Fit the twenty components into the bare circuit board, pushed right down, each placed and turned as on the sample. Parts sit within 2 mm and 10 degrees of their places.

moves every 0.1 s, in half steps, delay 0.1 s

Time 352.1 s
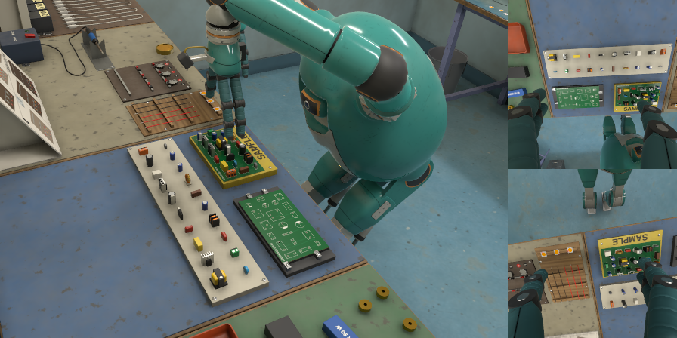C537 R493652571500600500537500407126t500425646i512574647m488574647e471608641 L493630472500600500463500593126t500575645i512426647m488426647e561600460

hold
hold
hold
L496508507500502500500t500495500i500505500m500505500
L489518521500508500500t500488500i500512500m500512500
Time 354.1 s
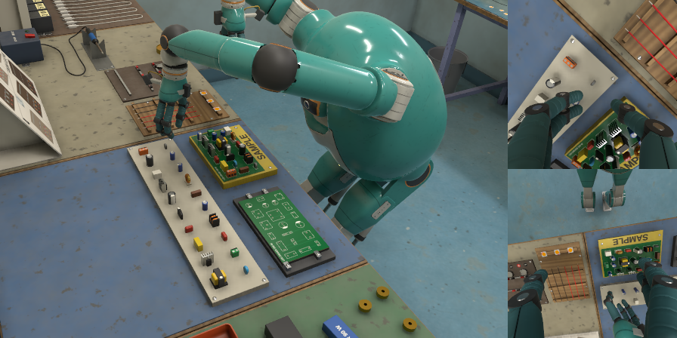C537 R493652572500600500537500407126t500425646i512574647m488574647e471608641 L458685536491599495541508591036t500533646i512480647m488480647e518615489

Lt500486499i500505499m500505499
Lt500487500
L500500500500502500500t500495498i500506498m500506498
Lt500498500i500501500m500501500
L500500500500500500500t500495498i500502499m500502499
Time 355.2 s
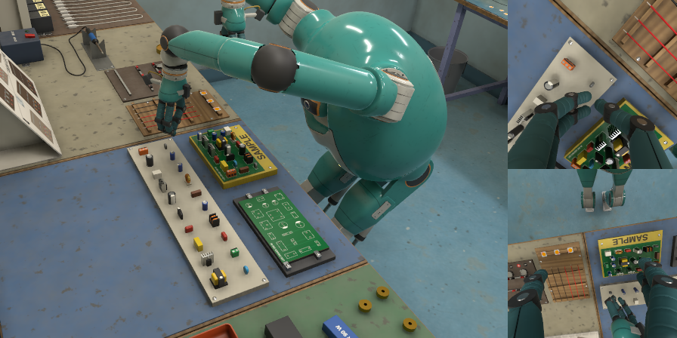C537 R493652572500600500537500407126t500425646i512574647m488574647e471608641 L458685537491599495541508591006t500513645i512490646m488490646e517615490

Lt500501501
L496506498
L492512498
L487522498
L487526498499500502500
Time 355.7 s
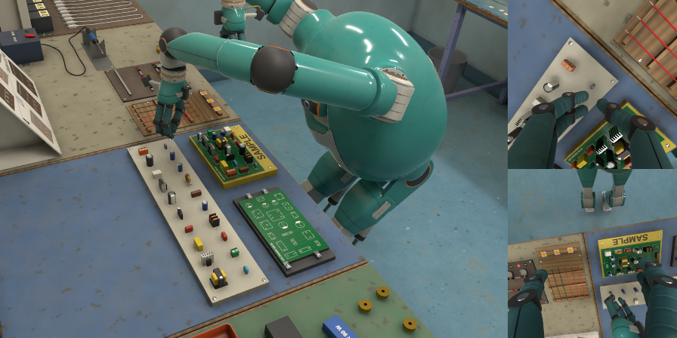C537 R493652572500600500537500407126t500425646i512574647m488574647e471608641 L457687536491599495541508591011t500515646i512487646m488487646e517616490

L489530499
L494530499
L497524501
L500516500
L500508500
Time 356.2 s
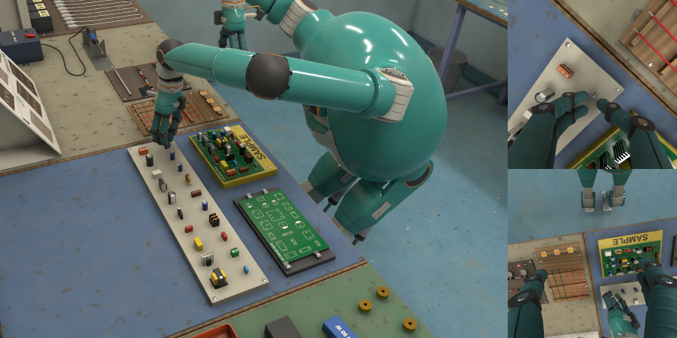C537 R493652572500600500537500407126t500425646i512574647m488574647e471608641 L455694536490599495541509591011t500515646i512487646m488487646e515620491

hold
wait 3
L500510500
L500518500t500495499i500504500m500504500
L502516501
L500508500t500495500i500504500m500504500
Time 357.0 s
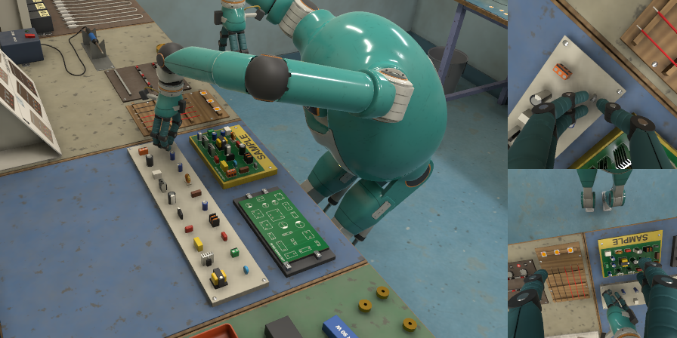C537 R494652572500600500537500407126t500425646i512574647m488574647e471608641 L455696536490599495541509591009t500514646i512487646m488487646e514622491

L500504500t500496500i500505500m500505500
Lt500496500
Lt500496500i500505500m500505500
Lt500499499i500502499m500500499
hold
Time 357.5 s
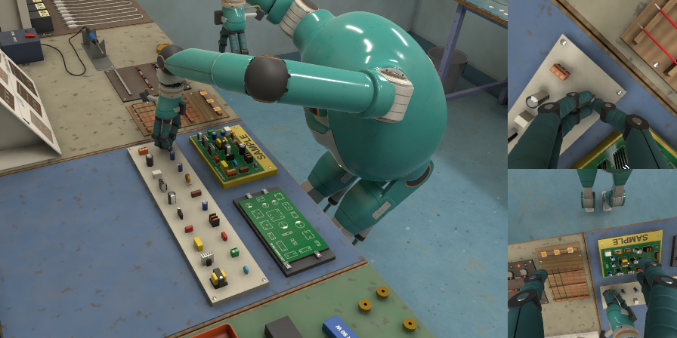C537 R494652572500600500537500407126t500425646i512574647m488574647e471608641 L455697537490599495541509591000t500508645i512492647m488494647e514622491

hold
L501492498t500498500m500500501
L501478498
L504460497
L512448490
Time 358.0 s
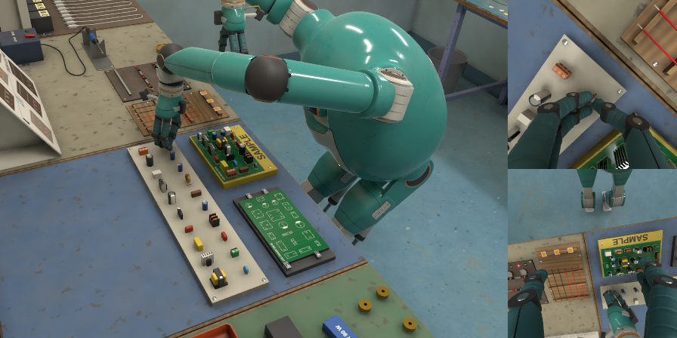C537 R493652572500600500537500407126t500425646i512574647m488574647e471608641 L455695536490599495541509591000t500508645i512492647m488493646e515621491

L532448471
L557454448e551460443
L580470428
L596484416i500503499m500501499
L601494410
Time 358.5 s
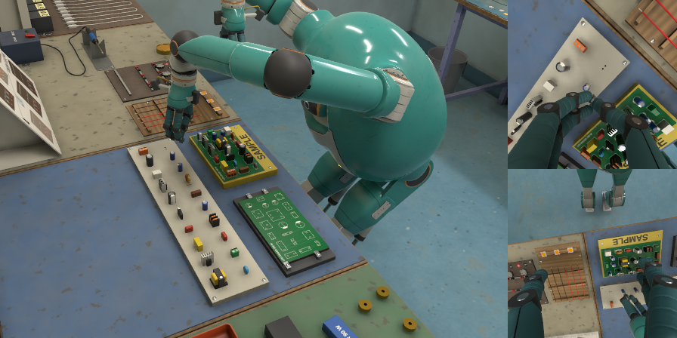C537 R493652572500600500537500407126t500425646i512574647m488574647e471608641 L466683526490599495541509591000t500508646i512491647m488494647e525612478

L601498410e601494414
L601500410e607500424
L602500412e615508430
L603502410498500499500e622518438
L601500410e632526445
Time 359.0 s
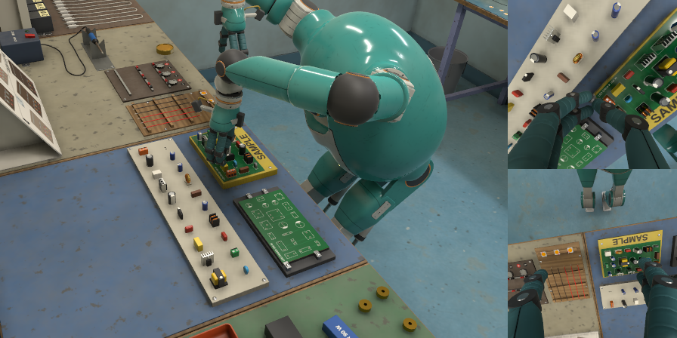C537 R493652572500600500537500407126t500425646i512574647m488574647e471608641 L493683502490599495541509591000t500508646i512492647m488495646e554612455

L601500410e638536457
L601500410
L603500410
L603500410
L600500411
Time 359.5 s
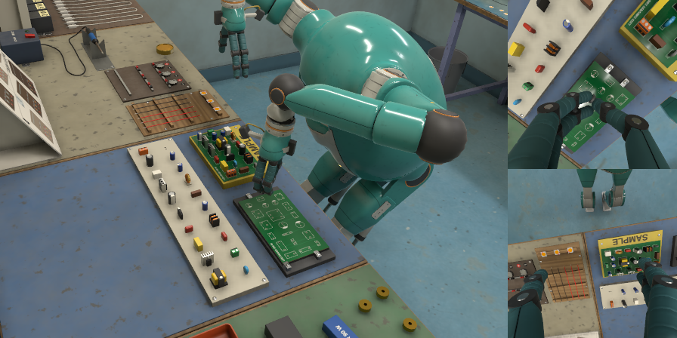C537 R493652572500600500537500407126t500425646i512574647m488574647e471608641 L521683478489599495541509591000t500508646i512492647m488495646e592623445

L599502413e629562528
L588510423e606562533
L571518439
L544526461
L518530482
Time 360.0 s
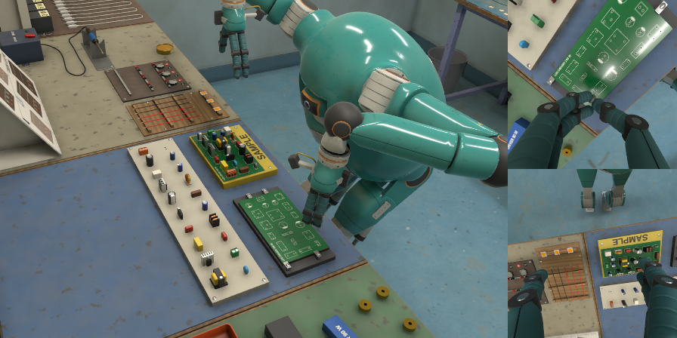C537 R494652572500600500537500407126t500425646i512574647m488574647e471608641 L545685457490599495541509591000t500508646i512492647m488495646e624638452

L505528494
L501522498
L500516500
hold
L497502501
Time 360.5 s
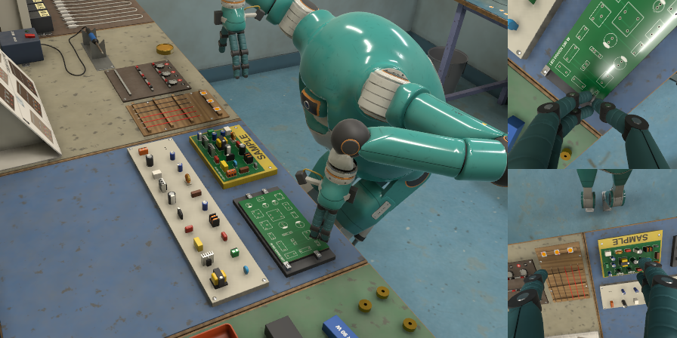C537 R493652572500600500537500407126t500425646i512574647m488574647e471608641 L548691454490599494541509591000t500508646i512492647m488495646e628639454

hold
L500500500
hold
hold
L502504501500498500500
L504508502500494500500
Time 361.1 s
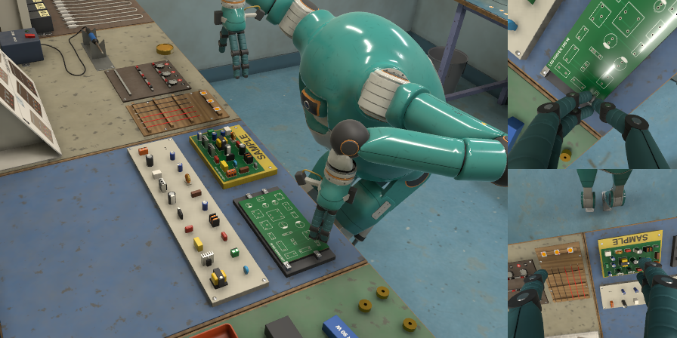C537 R493652572500600500537500407126t500425646i512574647m488574647e471608641 L547692454490599494541510591000t500508646i512492647m488495646e627639454

L503510504500494500500
L503510504502496501500
L502510501
L501508498500498500500
hold
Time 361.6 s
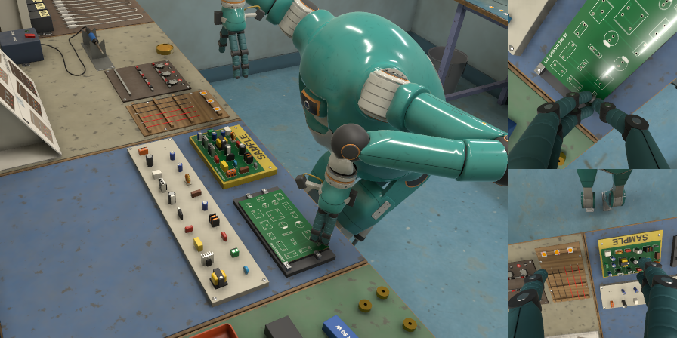C537 R494652572500600500537500407126t500425646i512574647m488574647e471608641 L548694455490599494537509592000t500508646i512492647m488495646e628639454

L500504500
hold
hold
hold
L500502500
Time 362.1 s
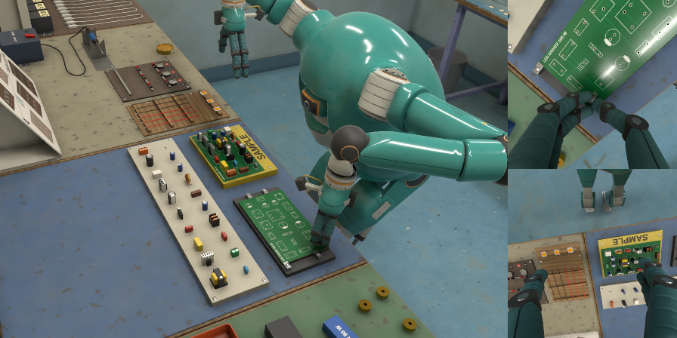C537 R493652572500600500537500407126t500425646i512574647m488574647e471608641 L548695455490599494537509592000t500508646i512492647m488495646e628639454

L500506500
hold
L498504499i500502499
Lt500499500i500501500
L500502500t500501500i500499500m500499500
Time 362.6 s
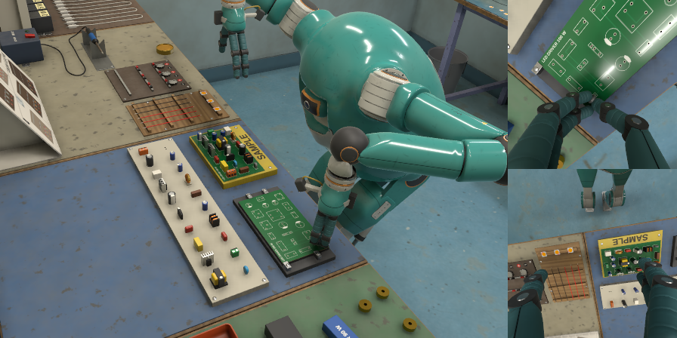C537 R494652572500600500537500407126t500425646i512574647m488574647e471608641 L548696455490599494537509592000t500508645i512491647m488495646e628638454

Lt500503500i500498500m500497500
Lt500504500i500497500m500496500
hold
Lt500504501
hold
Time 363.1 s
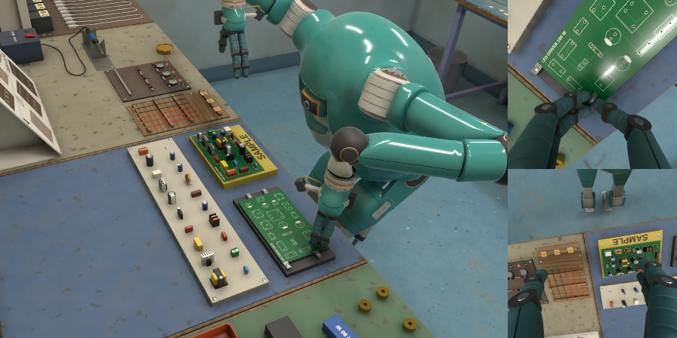C537 R493652572500600500537500407126t500425646i512574647m488574647e471608641 L548696455490599494537509592002t500509645i512488647m488491646e628638454

Lt500504501
hold
Lt500504501
hold
Lt500504502
L500500500
L500492500e503508499
L499482502t500508501i500496499m500496500
L491468504500498500500t500507500i500494500m500492501
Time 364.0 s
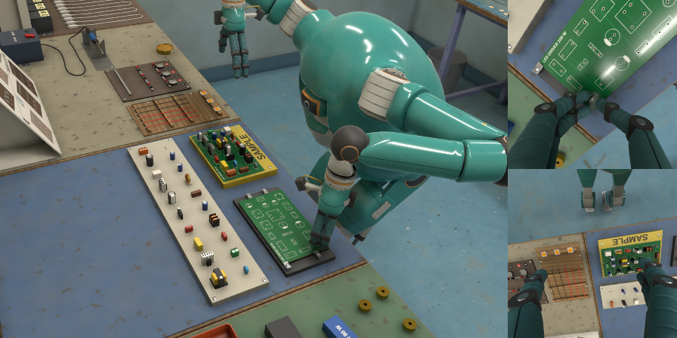C537 R493652572500600500537500407126t500425646i512574647m488574647e471608641 L548694455490599494537509592008t500514646i512488647m488491646e628639454

L479462514500496500500t500504499i500495500
L453464532500490500500t500501499
L426474550503484499500
L409486562504480497500
L399496568503478499500m500499500
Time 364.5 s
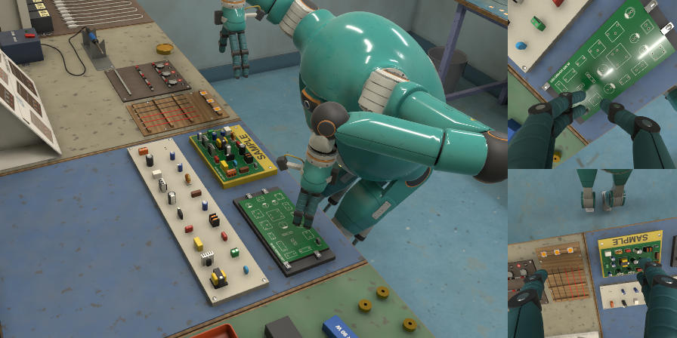C537 R494652572500600500537500407126t500425646i512574647m488574647e471608641 L536686463491599494528508596019t500519646i512482647m488483647e616633449

L395500571503476499500
L397500572503476499500e355448499
L397500572503476499500e359452515
L397498572503476499500e363458528
L396500573503476499500
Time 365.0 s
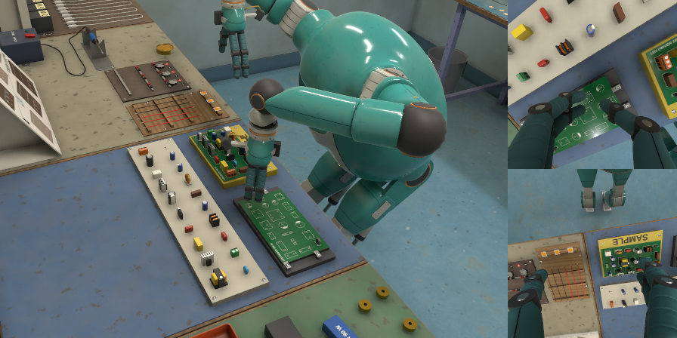C537 R493652572500600500537500407126t500425646i512574647m488574647e471608641 L509686482495600495507506600020t500519645i512482647m488482647e579619446

L395500573503476499500
L395500571503476499500
L397500572500476500500e387488565
L397500572500476500500e395492573
L397500572503478499500e401502578
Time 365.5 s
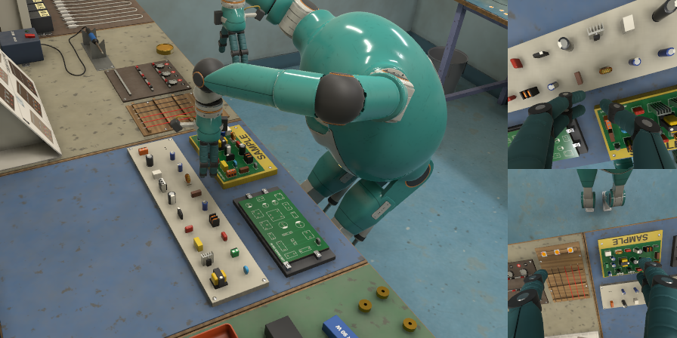C537 R493652572500600500537500407126t500425646i512574647m488574647e471608641 L481686501498600495484504599020t500519645i512482647m488482647e545613460

L397502572503478499500e406510585
L397500572500476500500
L397500572500476500500
L400500571500478500500
L412508561500480500500
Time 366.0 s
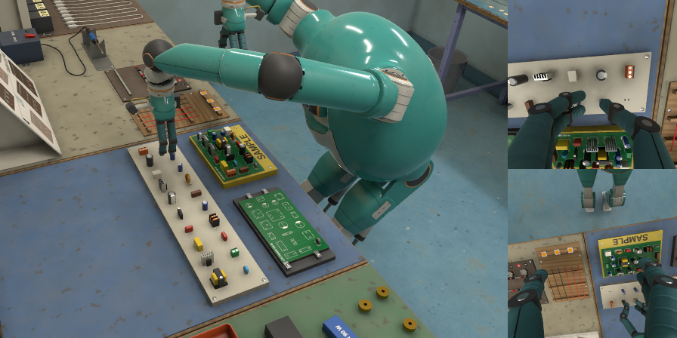C537 R493652572500600500537500407126t500425646i512574647m488574647e471608641 L453686521501600496464504593020t500519645i512482647m488482647e520617484

L427514548500484500500
L454520529502490501500
L479522512501494503500
L493520501
L498516499
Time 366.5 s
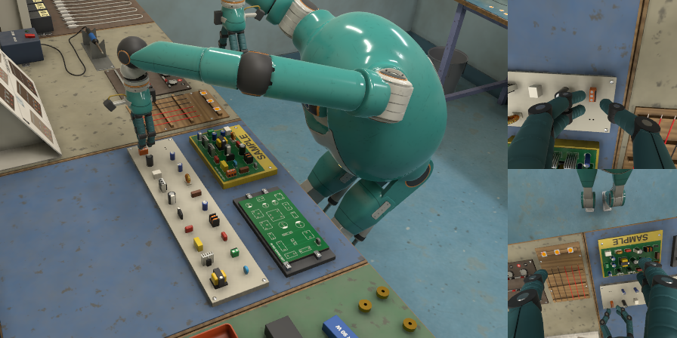C537 R493652572500600500537500407126t500425646i512574647m488574647e471608641 L440691530501600497454504589020t500519645i512482647m488482647e508626504

L500510500500500500500
L500506500
hold
hold
hold
hold
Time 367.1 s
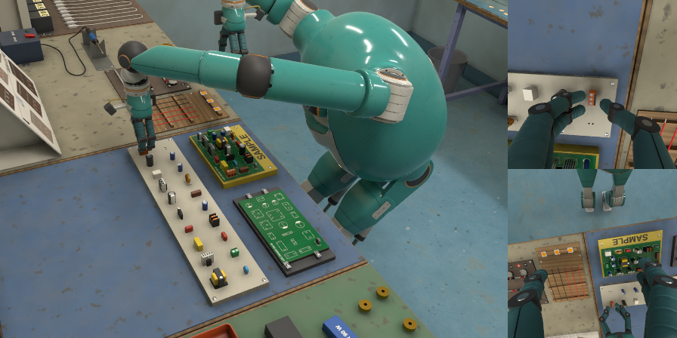C537 R493652572500600500537500407126t500425646i512574647m488574647e471608641 L440693530501600497454504589020t500519645i512482647m488482647e508628504

hold
L499506497
L499512497
L501518498
L500518500t500496500i500505500m500504500
L501514498t500495500i500506500m500505500
L500508500500502500500t500495500i500506500m500505500
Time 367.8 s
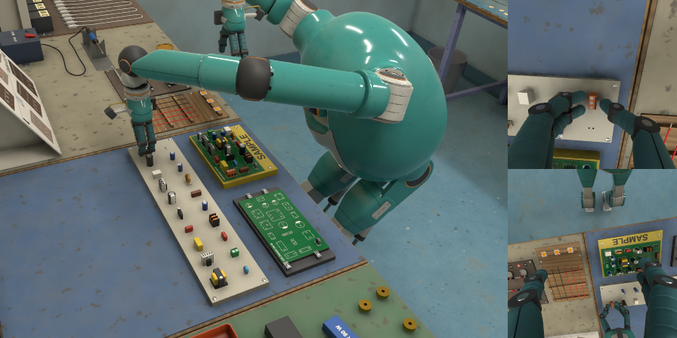C537 R493652572500600500537500407126t500425646i512574647m488574647e471608641 L440696530501600497454504589018t500519645i512483647m488483647e508629503

Lt500495500i500506500m500505500
Lt500498500i500506500m500505500
Lt500498499i500502499m500501499
Lt500496498i500503498m500502498
Li500502498
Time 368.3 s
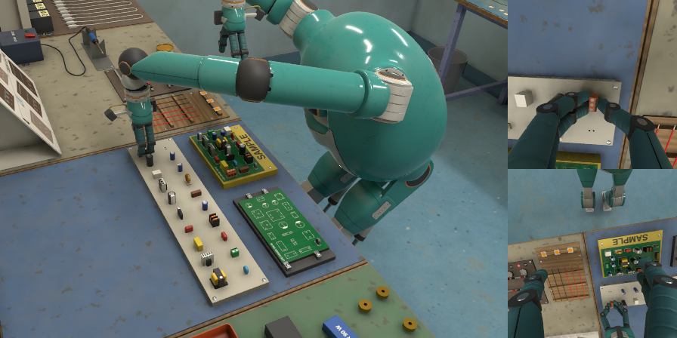C537 R494652572500600500537500407126t500425646i512574647m488574647e471608641 L440697530501600496455504589009t500515646i512489648m488488647e508629503

Lm500502499
Lt500497499
L500490500
L501480498
L504466497500496500500
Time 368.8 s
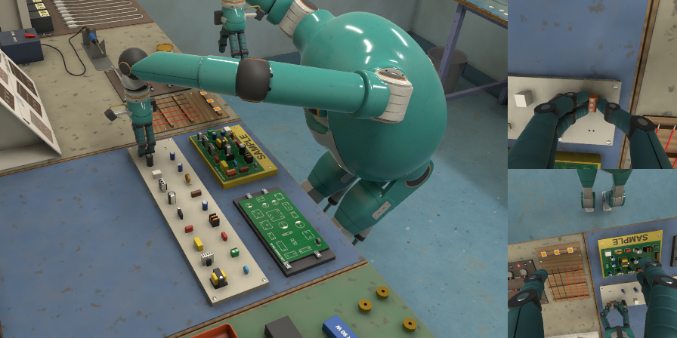C537 R493652572500600500537500407126t500425646i512574647m488574647e471608641 L440696530501600497455504589009t500514645i512489647m488487646e508629503

L511458492500490500500
L529456472499472502500
L551460452499450502500e540444433
L571472433499430502500e559440413
L585486424501418503500e570448405
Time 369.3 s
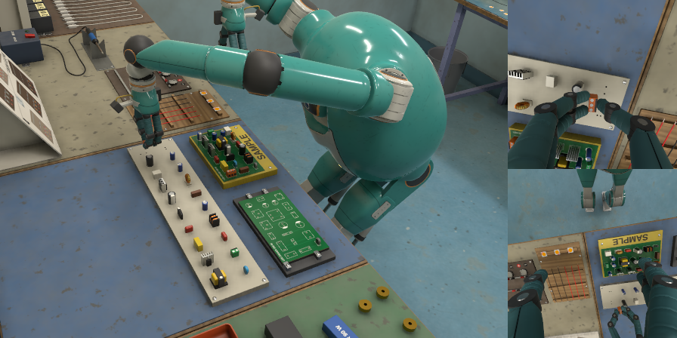C537 R493652572500600500537500407126t500425646i512574647m488574647e471608641 L446686524501600496437503578009t500514645i512489647m488487646e513620495

L590498418501412503500e579458405
L590500418502410501500e582464416
L589500419502410501500e587470425
L589500419502410501500e590476431
L590500418502410501500e595490431
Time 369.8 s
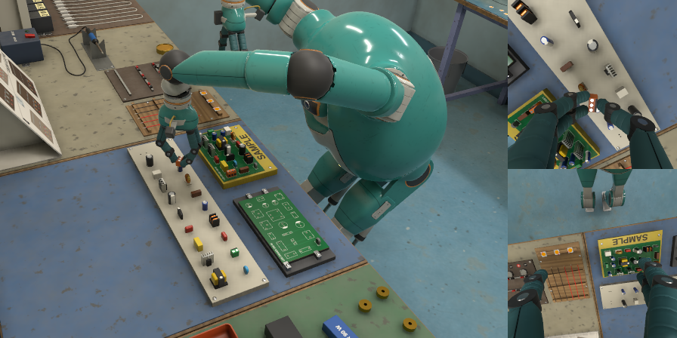C537 R493652572500600500537500407126t500425646i512574647m488574647e471608641 L469685503500600498400500509009t500514645i512489647m488487646e534609471

L590498418502410501500e600508429
L590500418503410499500e602528430
L588500418503410499500e604532440
L588500417501412498500e608536449
L590500418501412498500e612536460
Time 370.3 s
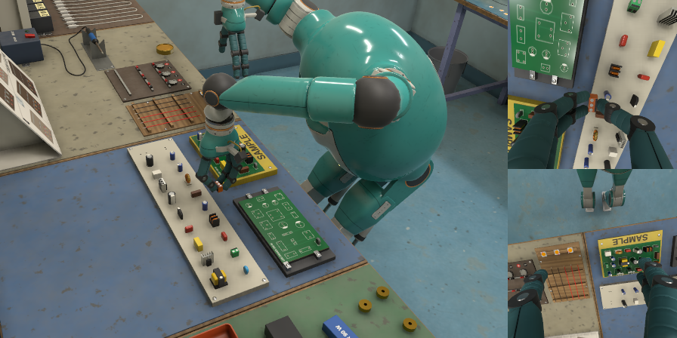C537 R493652572500600500537500407126t500425646i512574647m488574647e471608641 L493685481499600501426500433009t500514645i512489647m488487646e562612453

L590500418503410499500e612542469
L589500419503410499500e612548477
L590500418501410498500
L587502420502414496500
L577508431504424497500
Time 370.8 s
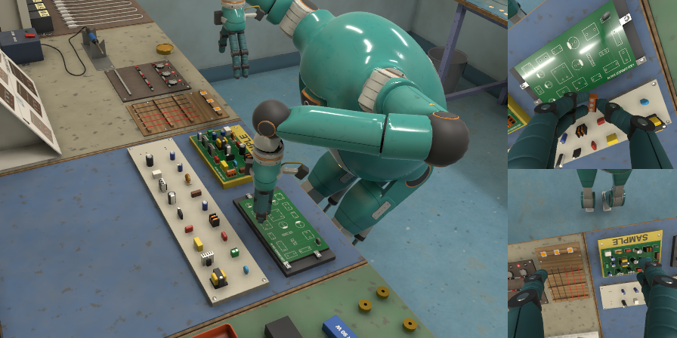C537 R493652572500600500537500407126t500425646i512574647m488574647e471608641 L518684458498600502500502400009t500514645i512489647m488487646e592623445

L562518444503438499500
L538526465501462498500
L517532484499482497500
L504528496
L501522498
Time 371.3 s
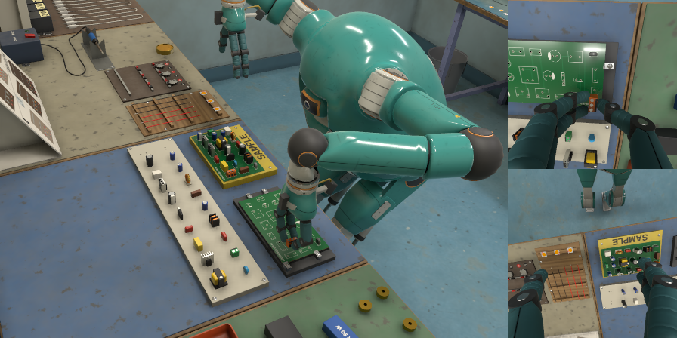C537 R494652572500600500537500407126t500425646i512574647m488574647e471608641 L531690446498600503546503411009t500514645i512489647m488487646e607630446

L500514500
L500508500
hold
hold
hold
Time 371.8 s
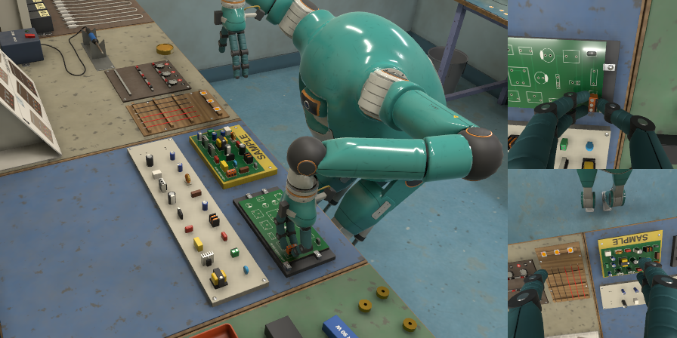C537 R493652572500600500537500407126t500425646i512574647m488574647e471608641 L532693446499600503546503411009t500514645i512489647m488487646e607630446

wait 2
L499502502500494500500
L499504502500490500500
L500506500500492500500
L498506499
L500504500
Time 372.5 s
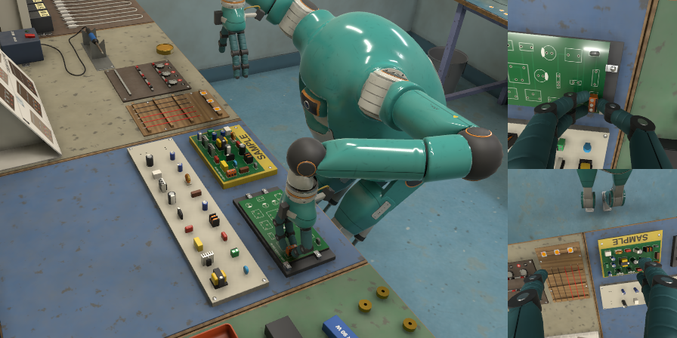C537 R493652572500600500537500407126t500425646i512574647m488574647e471608641 L532694446499600502550503414009t500514645i512489647m488487646e607630446

L500504500
hold
hold
hold
L500504500
L500506500
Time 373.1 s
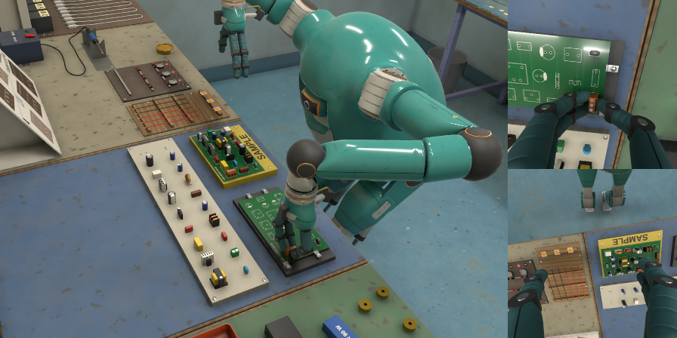C537 R493652572500600500537500407126t500425646i512574647m488574647e471608641 L532695446498600502550503414009t500514645i512489647m488487646e607630446

L500506500
Lm500501500
Lt500499500i500501500
Lt500501500i500499500m500499500
Lt500502500i500498500m500498500
Lt500503500i500497500m500497500
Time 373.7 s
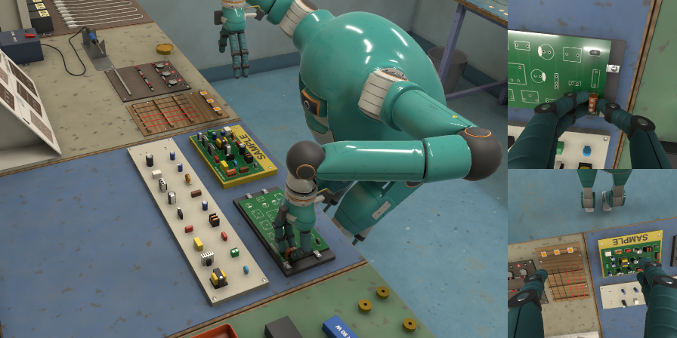C537 R493652572500600500537500407126t500425646i512574647m488574647e471608641 L531696446498600502550503414011t500515646i512488647m488487647e607630446

hold
Lt500501500i500497500m500499500
hold
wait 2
L500490500
L498480499t500501500i500499500m500498500
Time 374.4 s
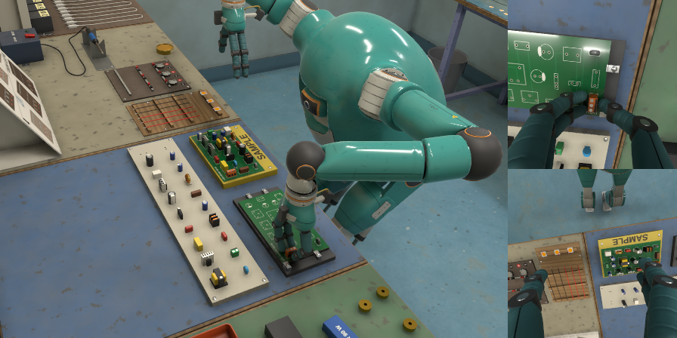C537 R493652572500600500537500407126t500425646i512574647m488574647e471608641 L532696446499600503550503414016t500517646i512484647m488484647e607630446

L492468498
L480462499500502500500m500499500
L455464500
L429472498500504500500
L412486497500504500500
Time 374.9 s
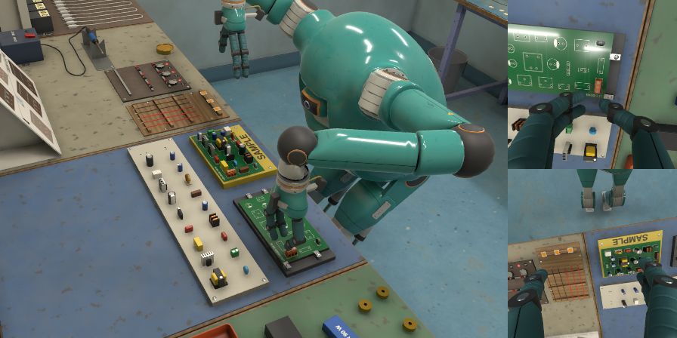C537 R494652572500600500537500407126t500425646i512574647m488574647e471608641 L525687446498600503549503413018t500518646i512483647m488483647e602628445

L406498496499504502500e409470499
L414510497501504503500e415472505
L430516497
L458526499
L482532500
